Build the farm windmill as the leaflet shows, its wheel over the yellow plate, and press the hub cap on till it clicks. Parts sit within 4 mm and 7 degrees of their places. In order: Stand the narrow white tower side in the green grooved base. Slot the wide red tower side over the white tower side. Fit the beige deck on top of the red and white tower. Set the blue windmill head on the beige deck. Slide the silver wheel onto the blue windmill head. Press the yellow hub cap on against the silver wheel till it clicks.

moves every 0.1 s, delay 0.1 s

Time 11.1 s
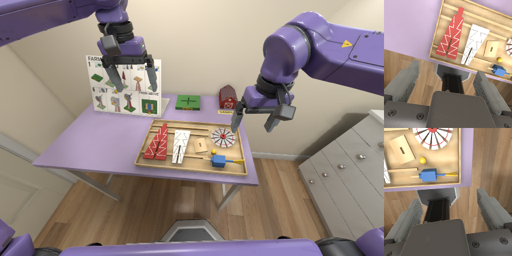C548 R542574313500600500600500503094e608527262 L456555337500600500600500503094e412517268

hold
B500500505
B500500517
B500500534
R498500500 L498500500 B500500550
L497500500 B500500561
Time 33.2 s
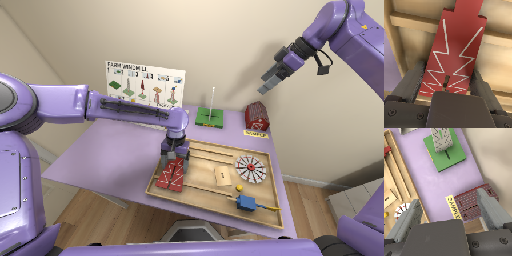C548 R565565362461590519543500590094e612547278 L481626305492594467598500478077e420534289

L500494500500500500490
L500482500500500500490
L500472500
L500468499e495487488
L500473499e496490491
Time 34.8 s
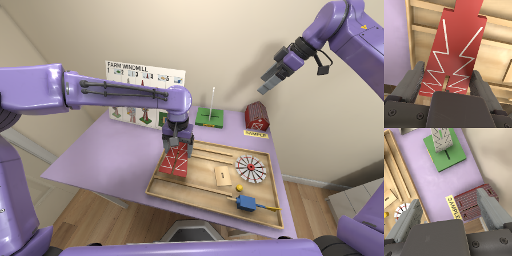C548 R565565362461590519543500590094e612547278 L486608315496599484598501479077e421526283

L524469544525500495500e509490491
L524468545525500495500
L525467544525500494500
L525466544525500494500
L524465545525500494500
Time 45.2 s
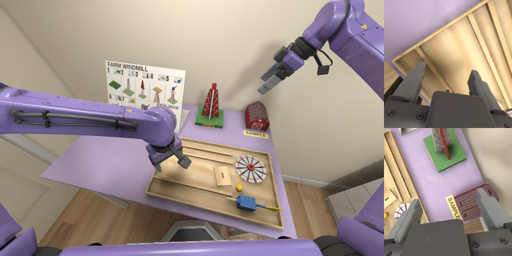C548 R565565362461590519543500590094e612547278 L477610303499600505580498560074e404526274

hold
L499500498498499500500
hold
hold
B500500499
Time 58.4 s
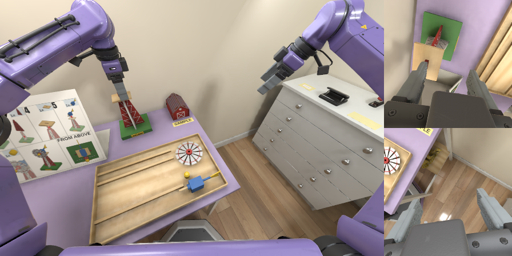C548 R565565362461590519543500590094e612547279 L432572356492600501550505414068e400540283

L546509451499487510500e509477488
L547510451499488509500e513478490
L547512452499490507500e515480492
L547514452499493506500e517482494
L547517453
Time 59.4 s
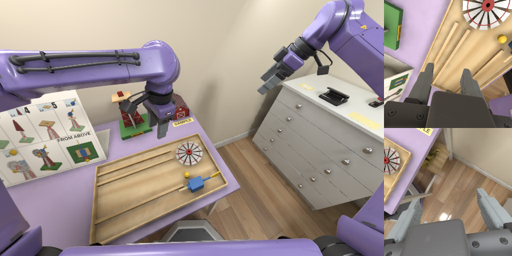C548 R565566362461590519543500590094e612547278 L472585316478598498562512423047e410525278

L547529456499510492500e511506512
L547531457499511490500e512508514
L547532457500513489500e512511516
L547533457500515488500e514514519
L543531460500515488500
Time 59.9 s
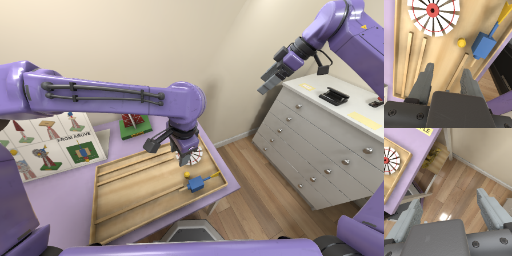C548 R565565362461590519543500590094e612547278 L491598298489599500550506414047e416528283

L537527466499513489500
L527519475499510491500
L516511486
hold
L503501498
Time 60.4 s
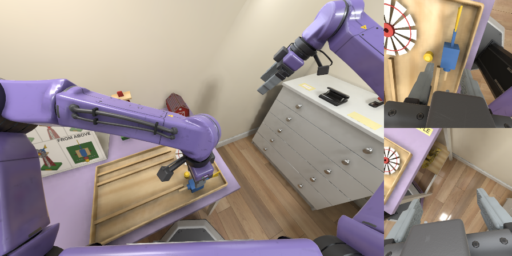C548 R565566362461590519543500590094e612547278 L501606289500600500539500408047e420532288

hold
hold
L500512500
L500525500e504512509
L500537500e506517513
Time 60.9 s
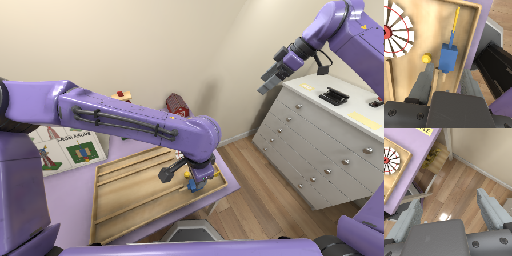C548 R565566362461590519543500590094e612547279 L502607289500600500539500408047e420532288

L501541500e507518514
L500536500e507515512
L500528499e506512509
L500516500
L500508500
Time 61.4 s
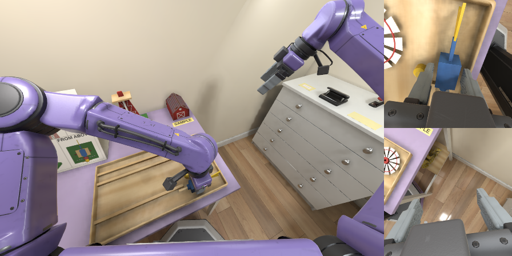C548 R565565362461590519543500590094e612547278 L502622289500600500539500408047e423538293

hold
hold
hold
L500500500500500500460
L500500500500500500460
L500500500500500500460
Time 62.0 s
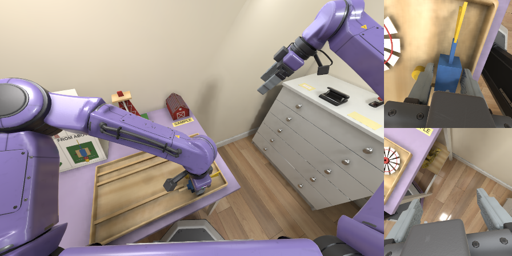C548 R565565362461590519543500590094e612547278 L502623289500600500539500408033e423539294

L500500500500500500490
L500493500500500500490
L500482500500500500490
L500472500
L500468499
L499473499e494490492
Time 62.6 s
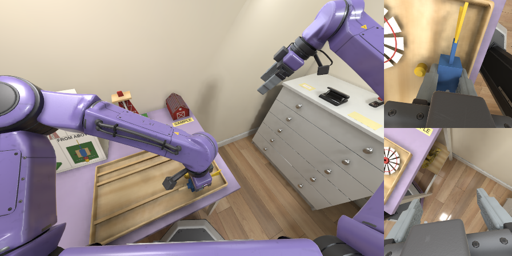C548 R565565362461590519543500590094e612547278 L502618289500600500539500408033e422537292

hold
L500493500
hold
hold
hold
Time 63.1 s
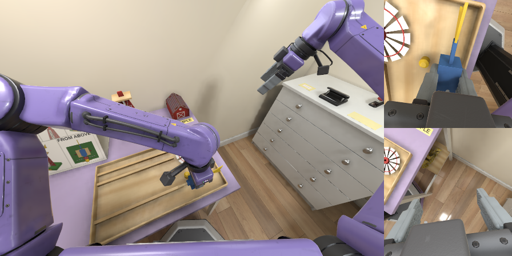C548 R565565362461590519543500590094e612547278 L502612289500600500539500408033e421535290

L491495508502495499500
L483489517504490499500
L474483526506485498500
L469480530506482498500e466494481
L465478534507479498500e464495479
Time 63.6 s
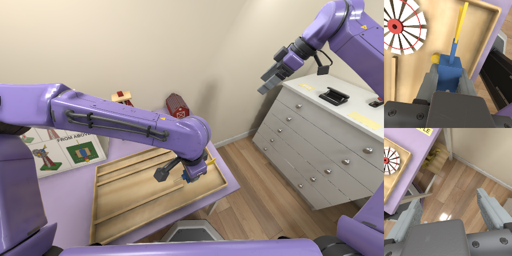C548 R565565362461590519543500590094e612547278 L497608294502600504549503413033e416533287

R498501499 L463477536507478498500
R489507494500497498500 L461476537508477498500
R477514487499495496500 L461476537508477497500
R464521480499491493500 L461475537508477497500e472499477
R455526475499489492500 L460475538508477497500e475501479
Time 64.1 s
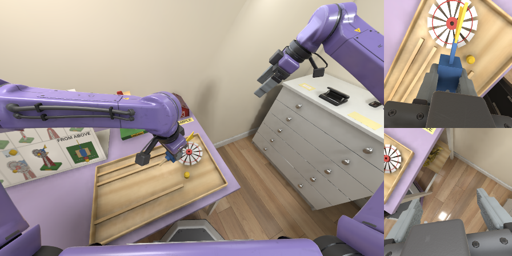C548 R561568360463591517540499592094e612547278 L481599309503599515574508433033e401531278

R450529473499488491500 L460475539508477498500e478501481
R448531471498488491500 L460476538509477498500e482501482
R448531471498488491500 L460476538509477498500
R448531471498488491460 L460475537509477498500
R448530471499488491460 L460475538508477498500
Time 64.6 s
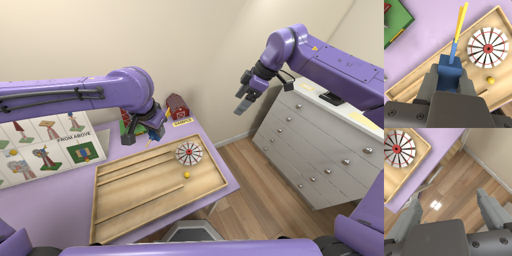C548 R540580349473596510524497597092e610547281 L465589325499596527592511462033e392532270

R449530472499487491467 L460475537508477497500
R449530472499487491500 L460475538508477497500e494501492
R449530472498487491500 L459475537508477497500e495501494
R448531472498488491500 L459475537508477498500e498500496
R448531472498488491500 L459475537508477498500e500498498
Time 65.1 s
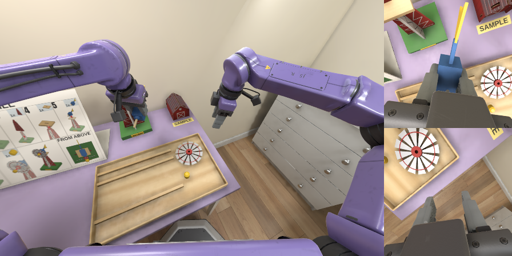C548 R519593337485599504506497600046e600545289 L448578340493593536599509495033e389532265

R449530472499488491500 L460475537509477498500
R452528473499488491500 L460475537509477498500
R457525476499490492500 L459476536509477498500
R465521481499492494500 L461479535508478497500
R477514487499495496500 L468491529507482498500
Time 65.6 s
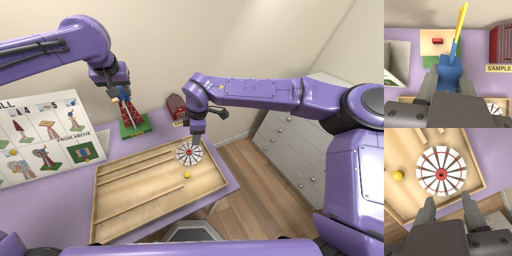C548 R499605326498600501489499599046e582544298 L431568355483589543596505529033e391530265

L477503521505487499500
R496502498500499500500 L488508512
L495506505502497500500
R500499500 Le497504502
hold
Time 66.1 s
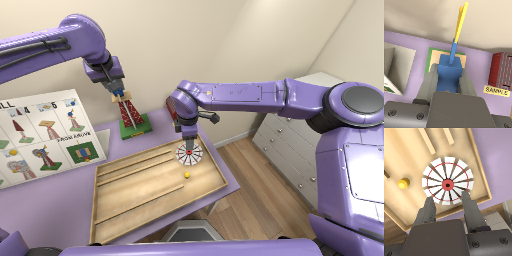C548 R495607324500600500486500599046e575544300 L424569362478586545590501543033e392530267

hold
hold
hold
L500501501500500499500
L500502502
L499503502
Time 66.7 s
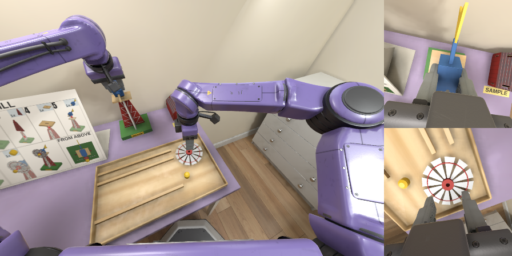C548 R495607324500600500486500599046e575544300 L424569362478587545590501543033e391531267

L499503502
L499502502
L499501502498500499500
L498500503493500497500
L498500503487500494500
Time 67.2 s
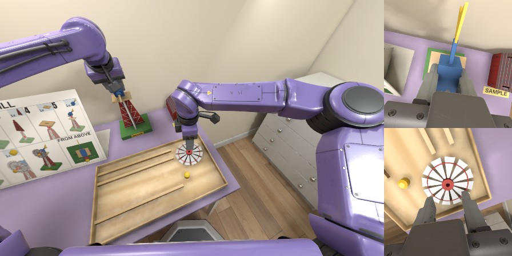C548 R495607324500600500486500599046e575544300 L423570363479587544590500543033e391532268

L498500504483500492500
L499500504480500491500
L499501503479500490500
L499501503479500490500
L499501502479500490500
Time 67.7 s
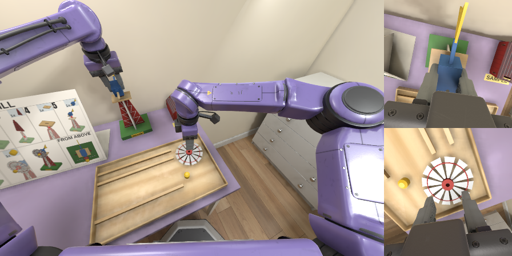C548 R495607324500600500486500599046e575544300 L422571365492598517590500543033e400532277

L500501502481500491500
L500501501487500494500
hold
hold
hold
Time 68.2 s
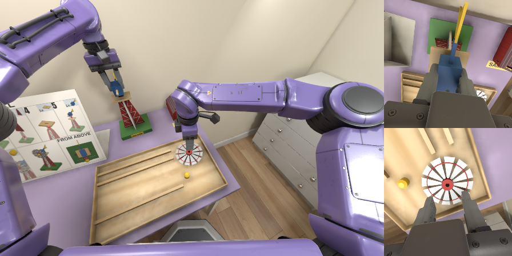C548 R495607324500600500486500599046e575544300 L422571365500600499590500543033e408535285

hold
hold
L501504500
L501508500
L500511500e493506500
L500512499
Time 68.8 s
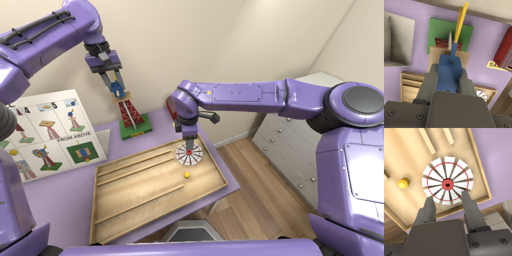C548 R495607324500600500486500599046e575544300 L422573365500600500590500543033e407535285

L500509500500501499500
hold
hold
hold
hold
R500513500
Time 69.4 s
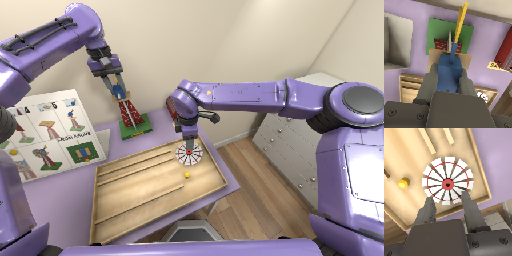C548 R495607324500600500486500599046e575544300 L422575365501600500591500542033e405536285

R500526500
R500539500
R500542500
R500537500
R500529500500499500500
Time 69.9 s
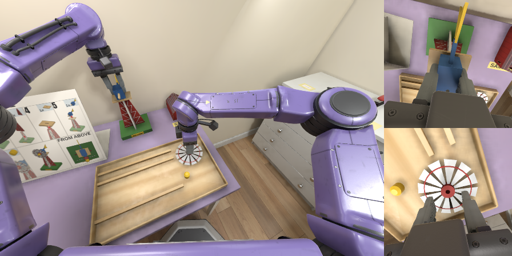C548 R495619324500600500486500599046e575550303 L422575365501600500591500542033e405536285

R500518500
hold
hold
hold
R500499500500500500460
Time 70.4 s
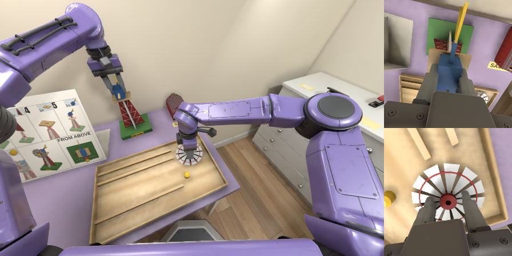C548 R495625324500600500485500599046e574552304 L422575365501600500591500542033e405536285

R500499500500500500460
R500499500500500500463
R500500500
R500498500
R500488500
